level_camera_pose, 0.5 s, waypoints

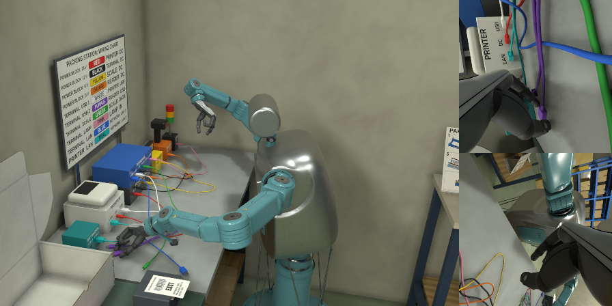R -87 760 2004, -21 82 -53, 93 0 -37, 15, tips 15 26 124, 15 68 125, 6 44 74. L -338 962 1346, -62 64 -44, 58 -1 -82, 17, tips 15 -25 124, 15 -69 125, 7 -44 74. Base. Camera 974, 2 40 92, 100 -4 0
R478690751479582447593500463015t500500500i500500500m500500500 L415741587438564456558499418017t500500500i500500500m500500500 B500500500

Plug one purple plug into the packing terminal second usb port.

R478690751478582447593500463015i500499500 L415741587438564455558499419011t500495500i500505500m500500499
